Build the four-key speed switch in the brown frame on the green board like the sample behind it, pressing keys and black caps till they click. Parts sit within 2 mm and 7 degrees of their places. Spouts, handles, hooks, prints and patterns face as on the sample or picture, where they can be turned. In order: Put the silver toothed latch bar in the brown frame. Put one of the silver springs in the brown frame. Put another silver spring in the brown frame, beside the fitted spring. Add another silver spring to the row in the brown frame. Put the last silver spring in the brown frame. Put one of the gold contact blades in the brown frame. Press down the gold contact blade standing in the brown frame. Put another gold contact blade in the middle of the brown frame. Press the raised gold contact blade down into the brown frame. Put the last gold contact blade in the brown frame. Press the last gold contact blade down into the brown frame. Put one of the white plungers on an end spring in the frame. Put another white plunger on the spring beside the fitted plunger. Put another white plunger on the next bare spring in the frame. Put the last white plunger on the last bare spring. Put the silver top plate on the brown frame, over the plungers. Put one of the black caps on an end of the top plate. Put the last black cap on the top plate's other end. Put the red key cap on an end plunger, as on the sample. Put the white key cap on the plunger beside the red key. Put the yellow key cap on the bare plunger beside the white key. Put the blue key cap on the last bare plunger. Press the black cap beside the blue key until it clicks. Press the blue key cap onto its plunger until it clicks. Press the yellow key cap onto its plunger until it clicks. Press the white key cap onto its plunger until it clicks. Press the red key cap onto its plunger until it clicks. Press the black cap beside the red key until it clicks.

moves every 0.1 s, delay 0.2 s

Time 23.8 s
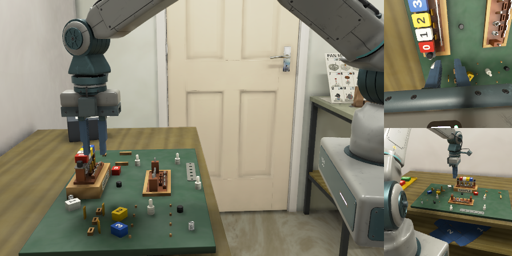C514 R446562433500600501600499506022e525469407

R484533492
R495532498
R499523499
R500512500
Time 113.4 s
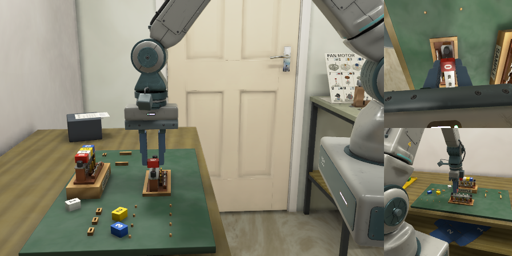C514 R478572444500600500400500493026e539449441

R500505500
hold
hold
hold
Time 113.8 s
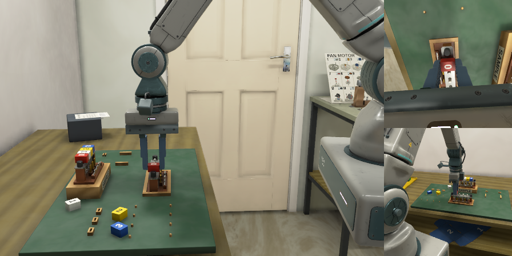C514 R478574444500600500400501494026e537451441

R500500500500500500510
R500500500500500500509
hold
hold
R500496500
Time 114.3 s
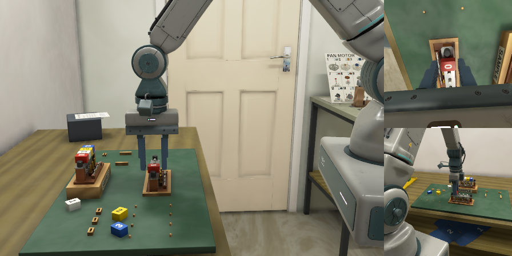C514 R478575444500600500400500494035e537451441

R500490500
R495485497500502500500
R485482491500507500500
R478485487500517500500
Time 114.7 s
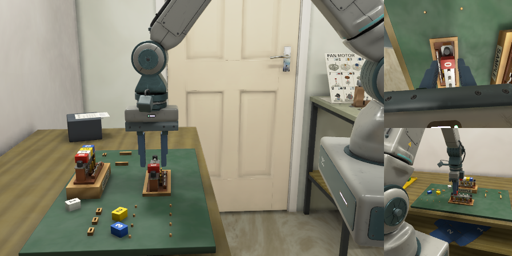C514 R478572444500600500400500494035e538450441

R478492487500529500500
R480498488499537500500
R481500489499540500500
R481501489500540500504
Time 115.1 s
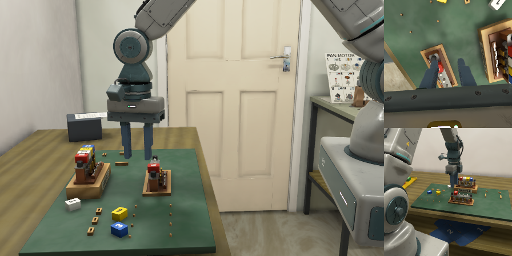C514 R469567438500600500403500526035e537450437

R482503489500540500500
R482504489500540500500
R482504490500540500500e489514478
R482504490500540500500
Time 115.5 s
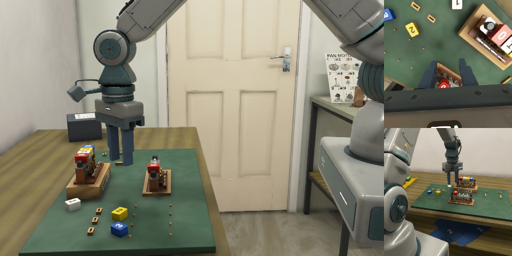C514 R461567434500600500435500576039e532455429

R482505489500540500500
R482506490500540500500
R483507489500540500500
R483507489500540500500
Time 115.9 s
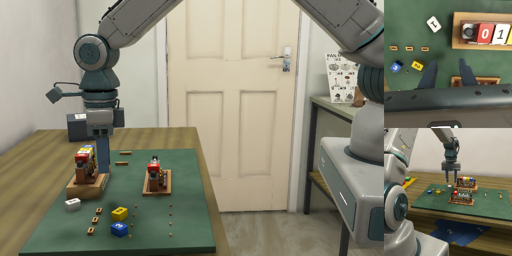C514 R453569429500600500489500599039e527461421

R483508490500540500500
R482510490500539500500
R481512489500537500500
R484513490500529500500
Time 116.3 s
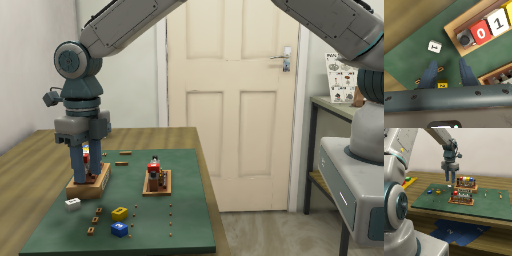C514 R445573425501600500547499588039e522470414

R489513494500516500500
R494510497500506500500
hold
hold
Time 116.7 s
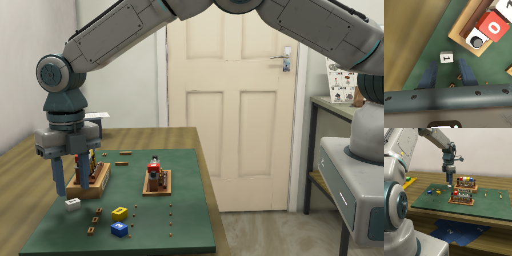C514 R439578421501600500575499566039e517479409

hold
hold
R500506500500500501500
R499512501
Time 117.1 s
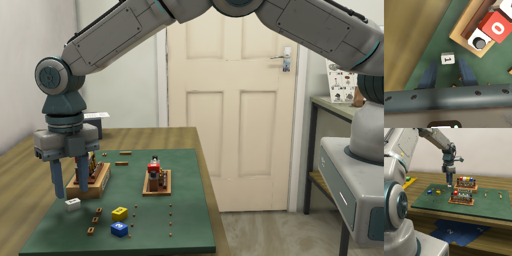C514 R439579421501600500575499566039e517480409

R500515501
R499514500
R500509500
R500504500
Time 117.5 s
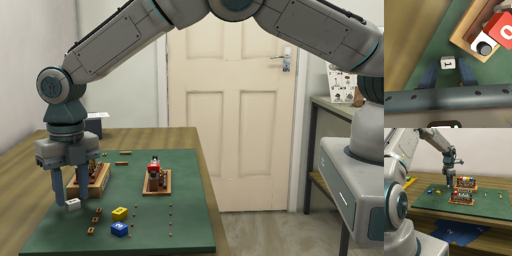C514 R439584421500600500575500566039e516482409

hold
R501500500500500500462
hold
hold
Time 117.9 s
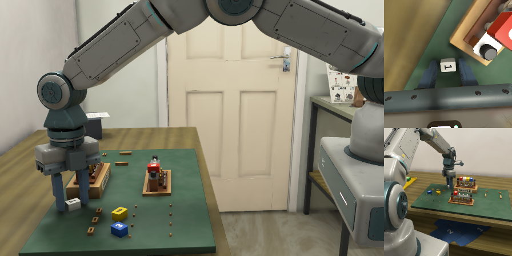C514 R439586421500600500575500566036e515484409

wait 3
R500493500
R501486501500499500500
R509477506500494500500
R516473512500487500500
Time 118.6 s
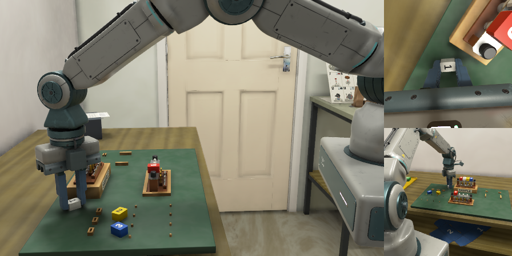C514 R439585421500600501575500566026e516483409

R519475515500476500500e515471508
R519483514500465500500
R518488513500460500500
R518489513500459500500
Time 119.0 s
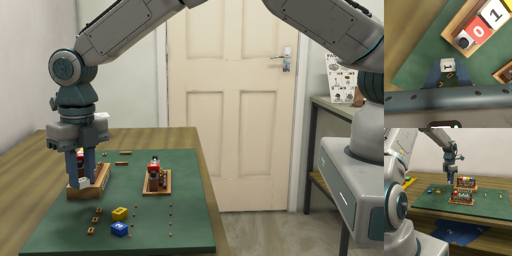C514 R444575424500600500565500576026e521472412

R518489514500459500500
R519491514501459500500
R519492514501459500500
R519492514500459499500
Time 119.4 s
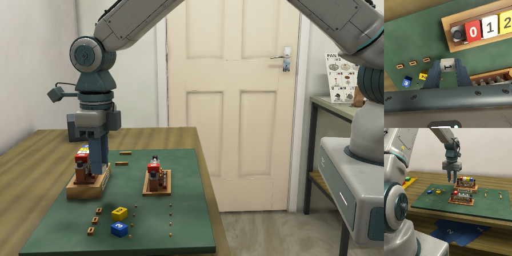C514 R452569431500600500504500600026e526463420

R519493514500459499500
R520495515500459500500
R520496515500460500500
R520496515500460500500
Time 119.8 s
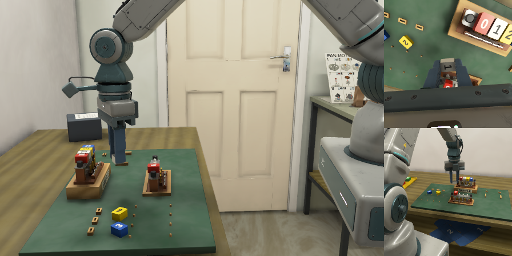C514 R461566437500600500445500584026e532455428

R520498514500459500500
R520501515500460500500
R521506516501463499500e509494514
R520512515501469500500e505497512
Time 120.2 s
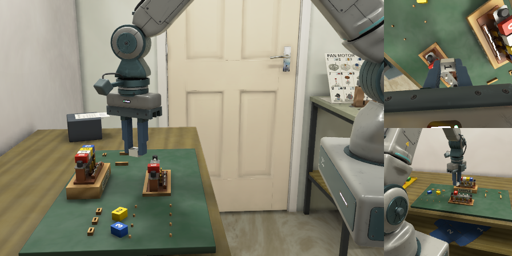C514 R469565443500600500407500537026e537450437

R513515509500482500500
R506514504500493500500
R501509501
hold
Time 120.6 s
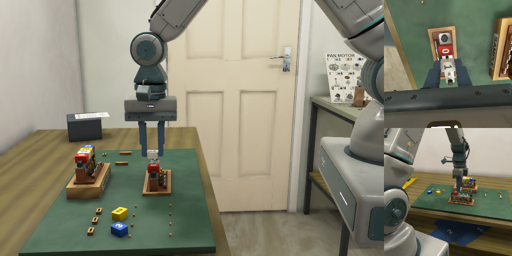C514 R477569449500600500400500495026e540449443

R500500500
hold
hold
R500501500
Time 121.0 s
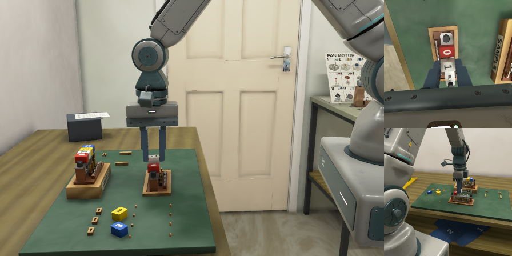C514 R477571449500600501400501493026e539450443

R500503500
R500505500
R500506500
R500505500
R500504500
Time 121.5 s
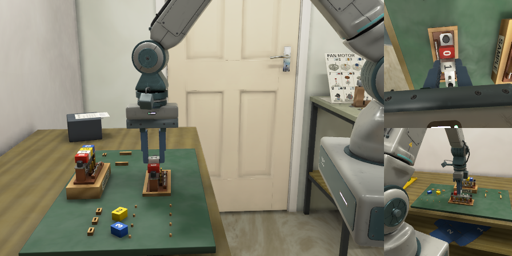C514 R477573449500600501400500493026e538450444

R500503500
hold
hold
hold
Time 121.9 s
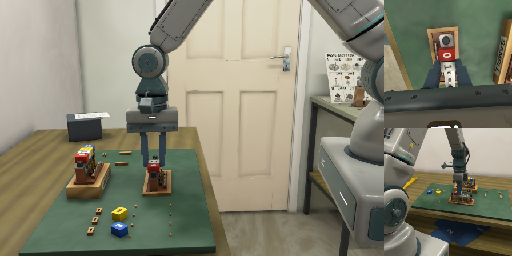C514 R477574449501600501400501493026e537451444

R500499501500500500510
R500499501500500500509
R500500500
hold
R500497500
